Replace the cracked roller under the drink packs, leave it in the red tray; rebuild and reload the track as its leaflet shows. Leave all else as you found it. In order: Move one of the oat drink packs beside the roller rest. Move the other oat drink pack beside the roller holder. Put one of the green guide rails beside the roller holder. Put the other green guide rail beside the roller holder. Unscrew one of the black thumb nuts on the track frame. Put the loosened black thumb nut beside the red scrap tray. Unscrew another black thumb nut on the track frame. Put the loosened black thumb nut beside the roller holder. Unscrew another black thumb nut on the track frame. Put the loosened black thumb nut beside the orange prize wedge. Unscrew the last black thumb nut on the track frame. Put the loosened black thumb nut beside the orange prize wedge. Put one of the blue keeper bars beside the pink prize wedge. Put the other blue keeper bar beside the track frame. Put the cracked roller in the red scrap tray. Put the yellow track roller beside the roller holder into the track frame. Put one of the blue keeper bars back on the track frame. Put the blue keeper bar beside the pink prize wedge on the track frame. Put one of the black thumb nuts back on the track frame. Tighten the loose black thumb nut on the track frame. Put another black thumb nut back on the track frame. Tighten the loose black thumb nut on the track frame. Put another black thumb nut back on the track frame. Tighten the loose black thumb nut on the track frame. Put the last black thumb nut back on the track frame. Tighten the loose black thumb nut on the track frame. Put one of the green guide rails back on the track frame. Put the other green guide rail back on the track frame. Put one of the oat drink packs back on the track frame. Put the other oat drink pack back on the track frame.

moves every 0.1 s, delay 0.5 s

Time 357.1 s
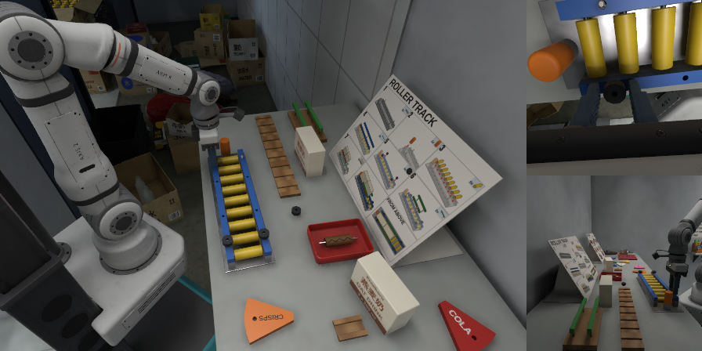C544 R463661429500600500531500405034e408551374

R500500500
hold
hold
hold
R500500500500504500494
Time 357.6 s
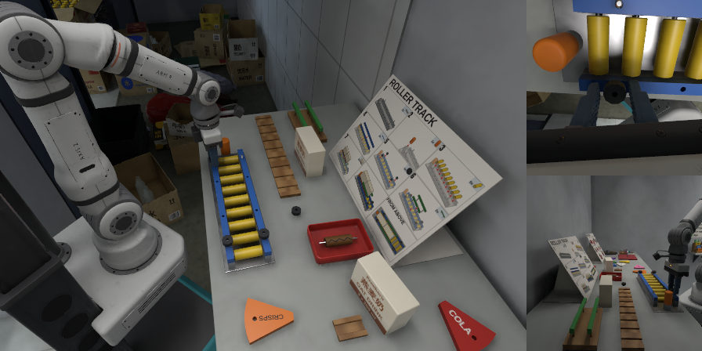C544 R463661429500600500535500406026e408551374

R500500500500523500500
R500500500500544500500
R500500500501553500500
R500500500501555500500
R500500501501556500500
R500500501501556500500
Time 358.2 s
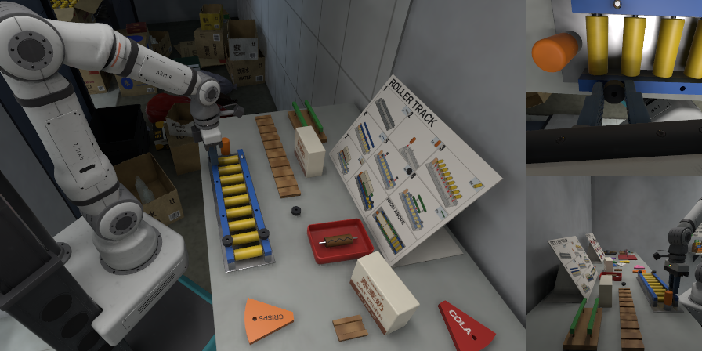C544 R463661429500600500528500404023e408551374

R500500501501555500500
R500500501501555500500
R500500501501555500500
R500500501501556500500
R500500501501556500500
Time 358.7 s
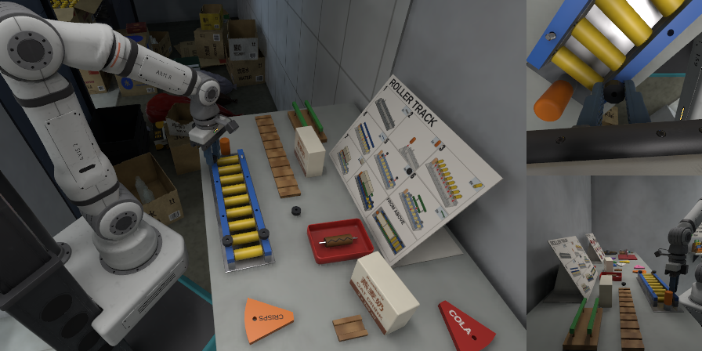C544 R463661429500600500434500425023e408551374

R501500501501555500500
R501500501501555500500
R501500501501556500500
R501500501501556500500
R501500501501555500500
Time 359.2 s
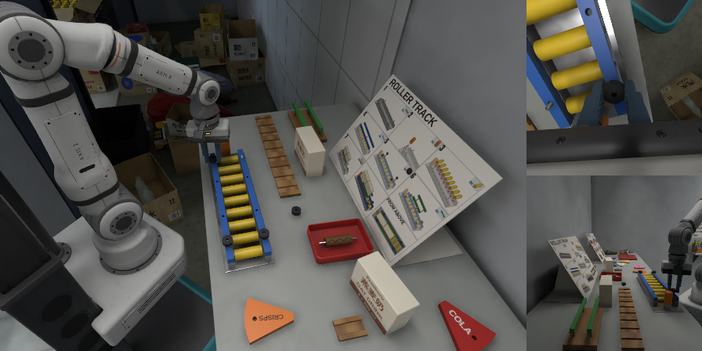C544 R463661429500600499402500519023e408551374

R501500501501555499500
R501500501501556499500
R501500501501556500500
R501500500501556500500
R501500500501555499500
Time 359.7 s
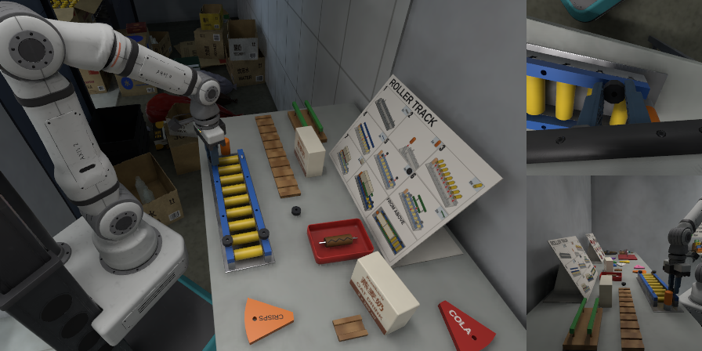C544 R462661429500600499467501595023e408551374

R501500500501555499500
R501500500501556499500
R501500500501556499500
R501500500501555500500
R501500500501551500500
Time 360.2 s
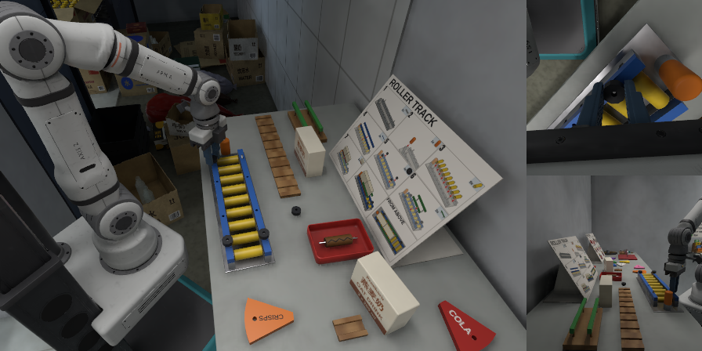C544 R462661429500600499566501575023e408551374

R500500500500532499500
R500500500500512499500
hold
hold
R500500500500500500510
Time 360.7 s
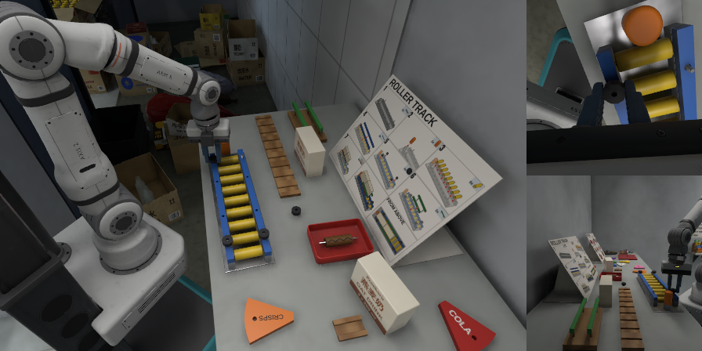C544 R463661429500600500598500482023e408551374

hold
hold
hold
R500500500500496500500
R500500500500478500500
R500500500500459499500
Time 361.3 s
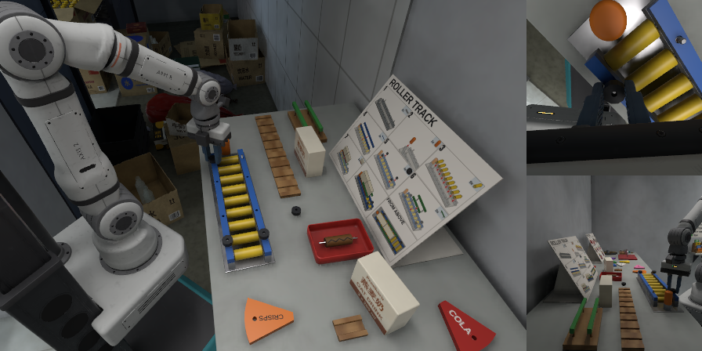C544 R463661429500600500593500463023e408551374

R500500500500450499500
R500500500500448500500
R500500500500448500500
R500500500500448500500
R500500499499448500500
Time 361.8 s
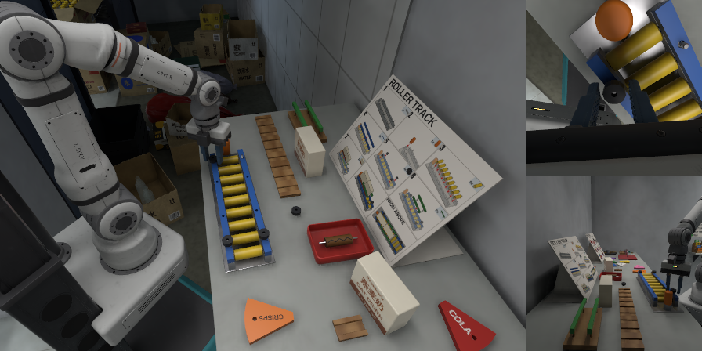C544 R463661429500600500599500485033e408551374

R500500500499448500500
R500500500500448500500
R500499500500448500500
R500500500500448500500
R500500500500448499500
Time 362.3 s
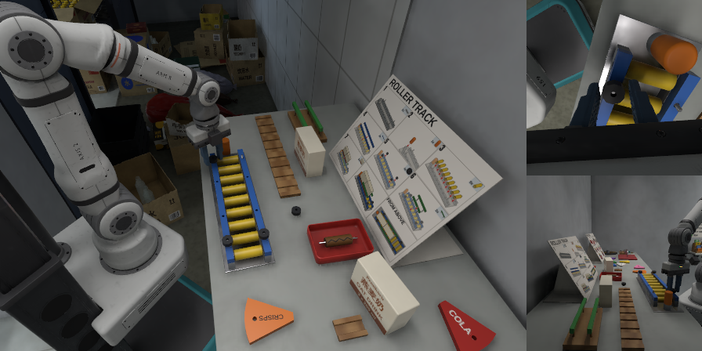C544 R463661429500600500568500574033e408551374

R500500500500448499500
R500499500499448500500
R500500500499448500500
R500500500500448500500
R500500500500448500500
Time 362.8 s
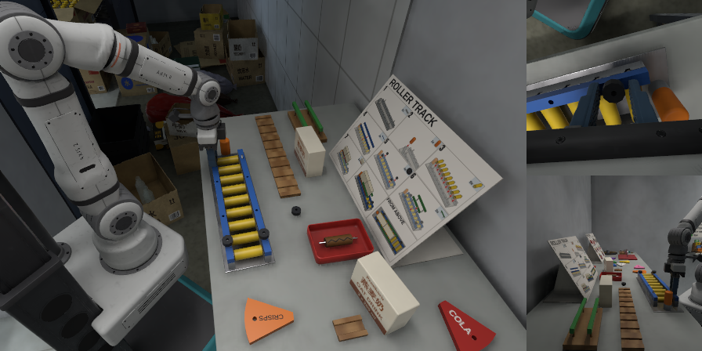C544 R463661429500600500476500597033e408551374

R500500500500448499500
R500500500500448499500
R500500499500449500500
R500500500499449500500
R500500500499448499500
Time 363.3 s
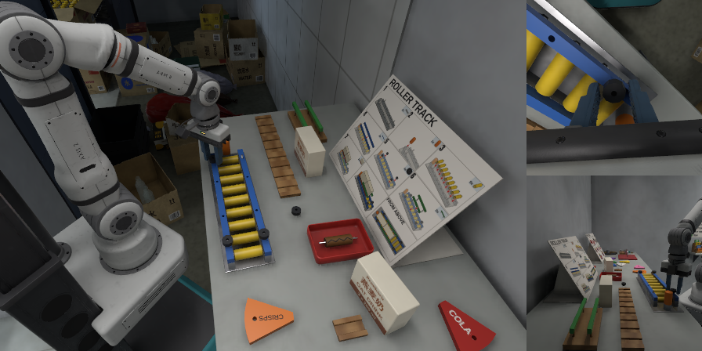C544 R463661429500600500406500534033e408551374

R500499500500448499500
R500500500500448500500
R500500500500448500500
R500500500500448500500
R500500500500448500500
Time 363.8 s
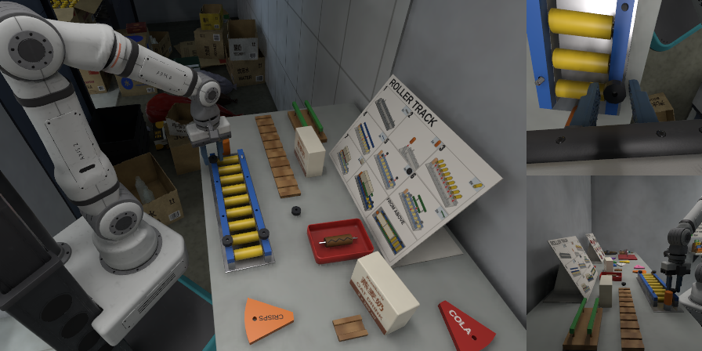C544 R463661429500600500419500441033e408551374

R500500500500452500500
R500500500500470499500
R500499500500489499500
hold
hold
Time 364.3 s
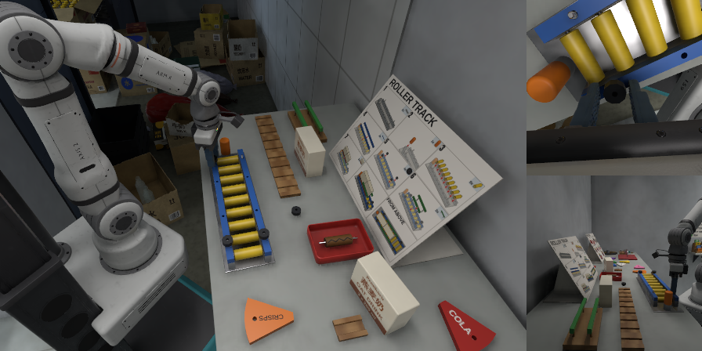C544 R463661429500600500504500400033e408551374

R500500500500501500485
hold
hold
hold
hold
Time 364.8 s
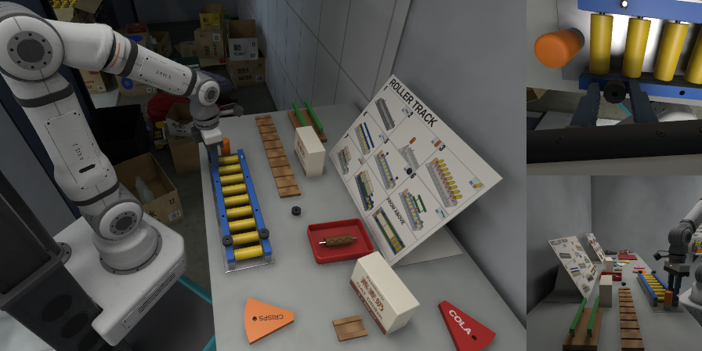C544 R463661429500600500540500408033e408551374

hold
R500500500500503500493
R500500500500523501504
R500500500500544501500
R500500500500553501500
R500500500501555500500
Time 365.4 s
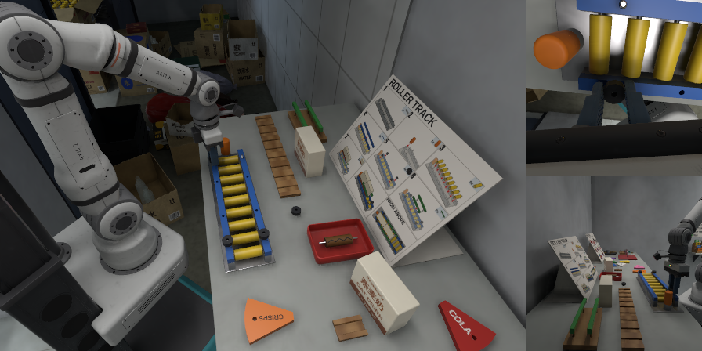C544 R463661429501600500540500408024e408551374

R500500501501556500500
R500500501501556501500
R500500501501555500500
R500500501501555500500
R500500501501556500500
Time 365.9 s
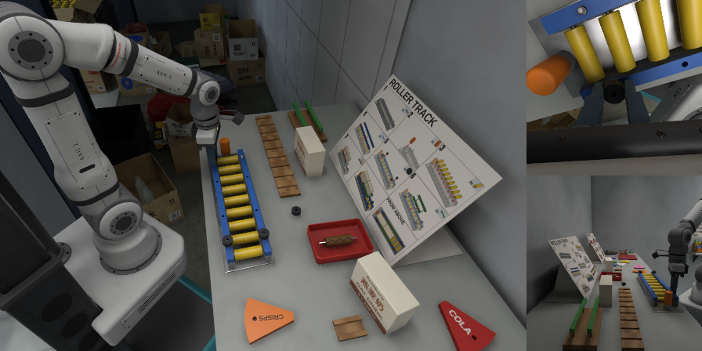C544 R463661429500600500476500403023e408551374

R500500501501556500500
R500500501501556500500
R501500501501555500500
R501500501501555500500
R501500501501556500500
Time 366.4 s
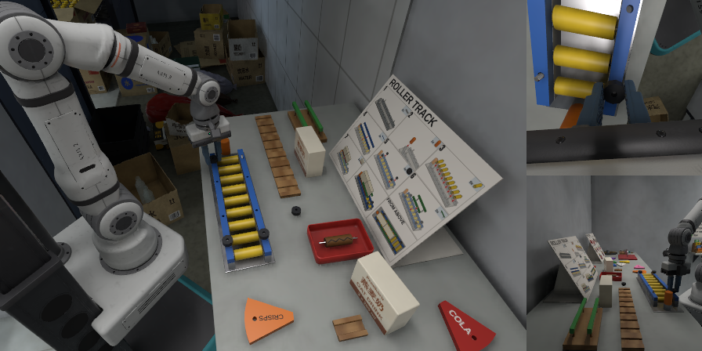C544 R463661429500600499404500472023e408551374

R501500501501556500500
R501500501501555500500
R501500501501555499500
R501500501501556499500
R501500501501556500500
